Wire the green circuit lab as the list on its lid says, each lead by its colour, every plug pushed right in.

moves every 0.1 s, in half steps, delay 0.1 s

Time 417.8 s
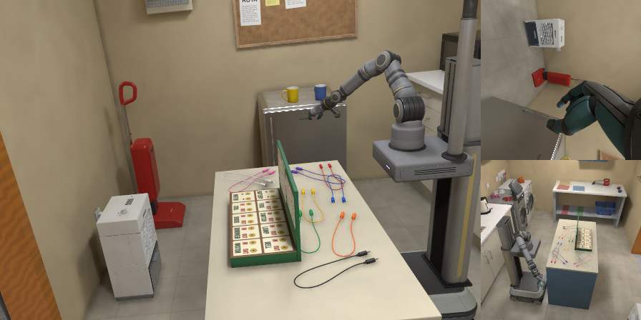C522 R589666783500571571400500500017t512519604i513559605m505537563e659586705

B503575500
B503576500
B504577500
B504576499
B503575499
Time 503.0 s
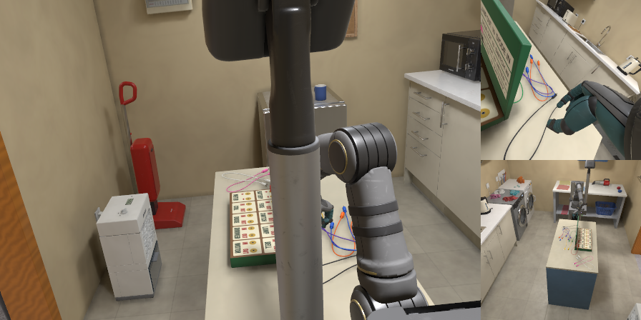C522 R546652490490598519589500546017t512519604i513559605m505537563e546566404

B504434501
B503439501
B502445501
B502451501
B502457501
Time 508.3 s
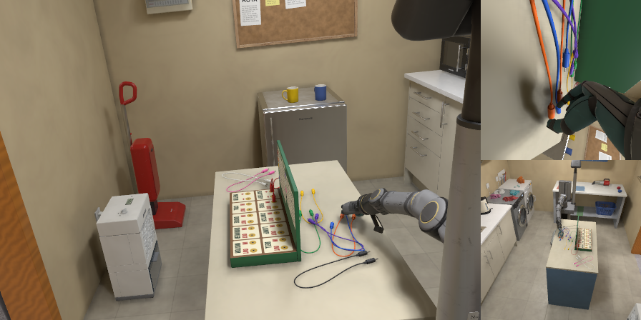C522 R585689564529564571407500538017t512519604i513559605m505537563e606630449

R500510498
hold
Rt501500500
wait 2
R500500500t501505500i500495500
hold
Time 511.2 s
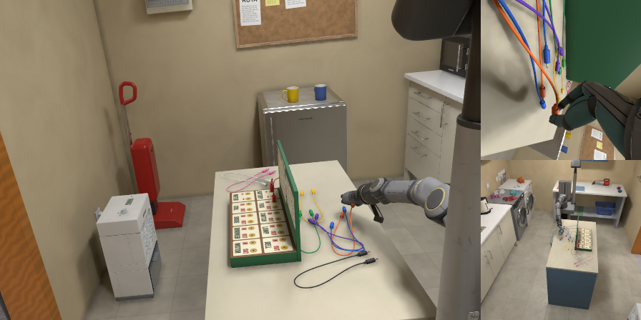C522 R584675564530563572408498539003t513528605i513548606m506537554e609619449

R489326506520542516500t501508498
R489324506527544523500
R489322506531546530500t501509497
R489320506540546539500t502511497i502490497
R489320506548544549500t501509497i501491497e431454462
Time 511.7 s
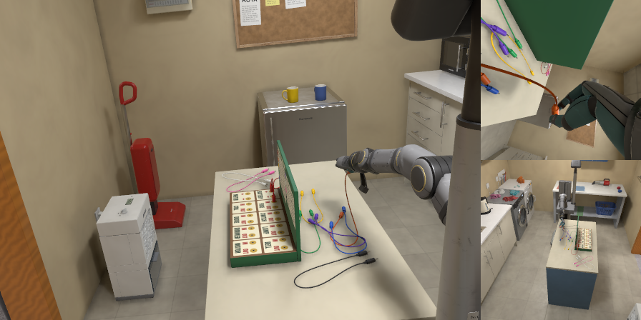C522 R582643565541558570422482560003t512528605i513548605m506537554e596598443

R491324505555538558500t502510497i502489497m500501499
R495334505558532565500t502512496i502488496
R497346504559524569500t502514496i503486495
R495356503558516573500t502515495i503485494
R496364501558506577500t502517494i502483493
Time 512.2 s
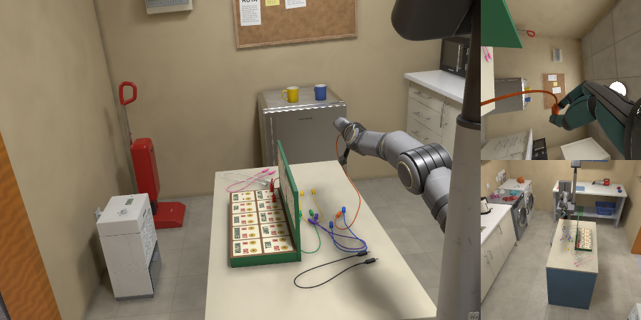C522 R580610567539548578454437562003t513528604i514548606m506538553e588591437

R498372502557500579500
R498378502555492581500
R500382500551488582500t503516494i503484493
R507382493546482585500
R516384478540480586500
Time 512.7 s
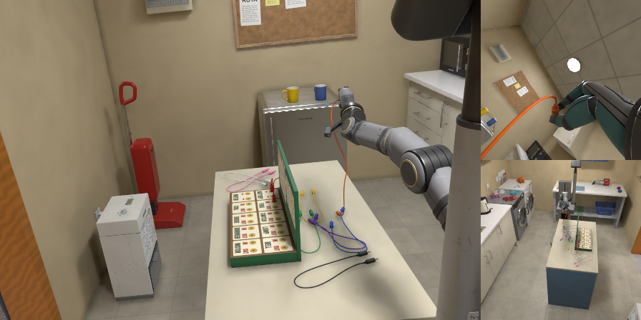C522 R578587568521534592493407536002t512528604i513548606m506538553e590593439

R534394453526484584500
R550410423511488579500t502514495i502487495
R567438396495494576500t502509497i501491497
R579462373483500574500i501492497
R587482361477504573500t502511497i501490497
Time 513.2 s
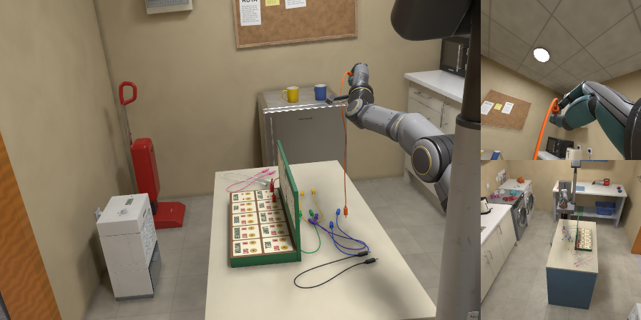C522 R583565559495519598547414519003t512528604i513548606m506538553e594582431

R592494355473508573500t502513496i502489496
R594500352472514568500t502514495i502487495
R594500352473518562500t503515495i503485494
R592500355475520552500t503517494i503484493
R587500363478522545500
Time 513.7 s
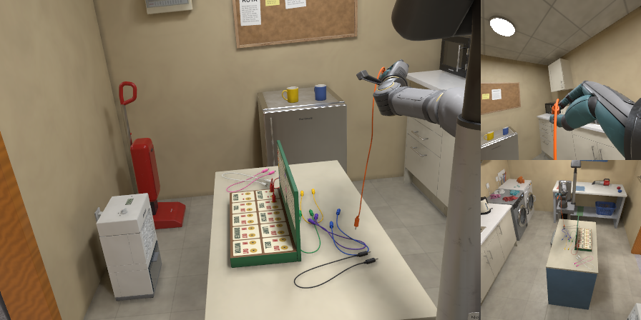C522 R600562531489529595581448525003t513528604i513548606m506538553e600564403

R570502388482520531500
R553502418488516520500
R532502453492510511500t502516494i503483493
R518502479
Rt501511497i501488496
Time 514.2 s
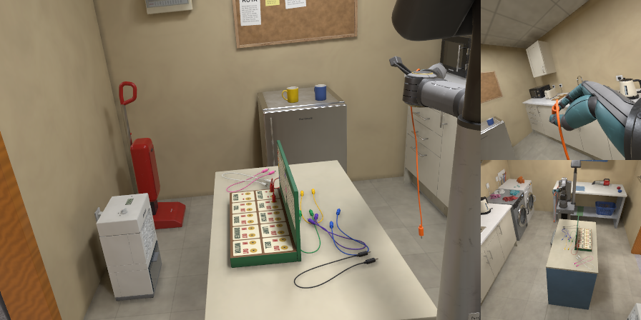C522 R613562510493536593593469519002t513528604i514548605m506538553e601561383

Rt501507498i499492497
hold
Ri501491497
hold
hold
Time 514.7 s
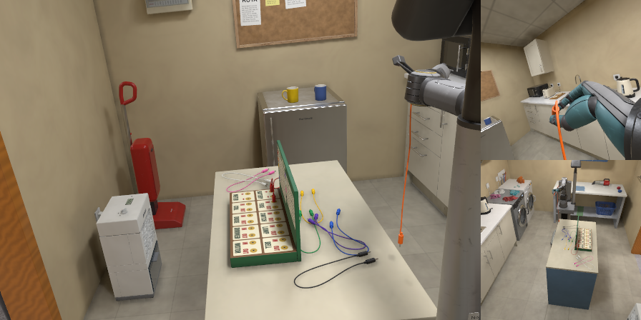C522 R614563509494537593594470519003t512528604i513548606m506538553e601561382

hold
hold
R502500502
hold
hold
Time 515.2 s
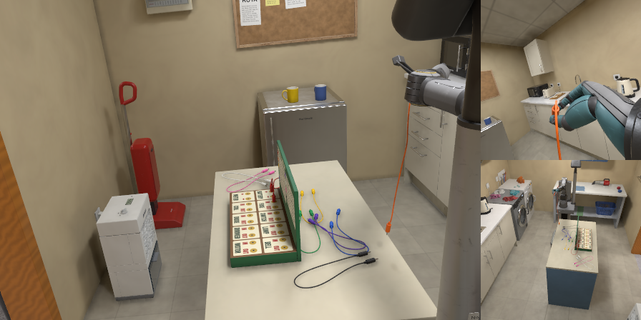C522 R614563509494537593594470519003t512528604i513548606m506538553e601561382

hold
hold
hold
B500501500
B500506500
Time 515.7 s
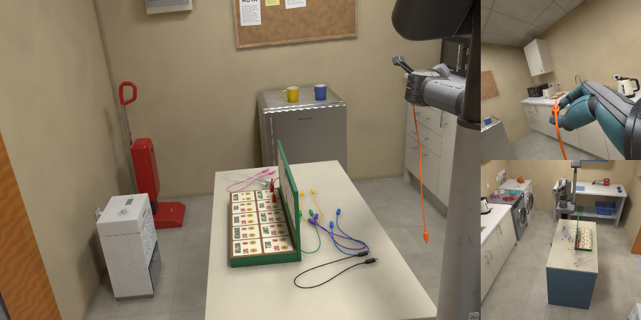C522 R614563509494537593594470519003t512528604i513548606m506538553e601561382

B500515500
B500524500
B499532499
B499539499
B499546499
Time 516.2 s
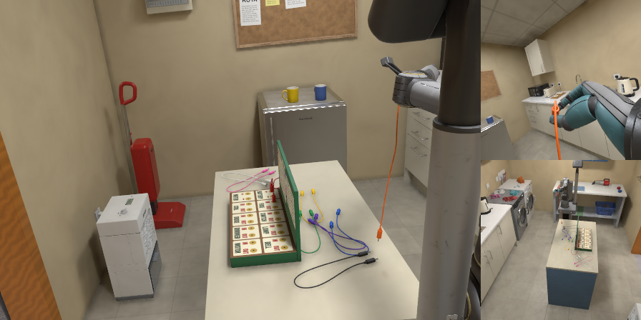C522 R605563509494537593594470519003t512528604i513548606m506538553e592561382

B500553499
B499559499
B499564499
B499568499
B499572499
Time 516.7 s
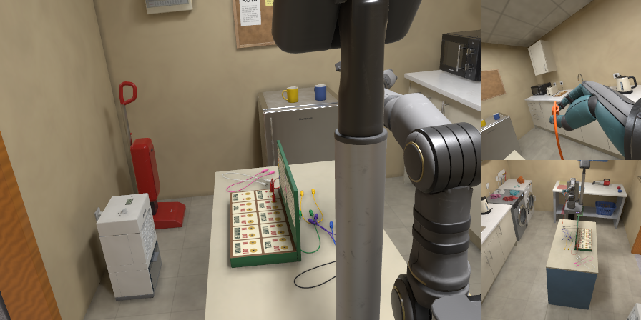C522 R578563507494537593594470518003t512528604i513548606m506538553e565561380

B499574498
B499575498
B499576498
B499576499
B499574499
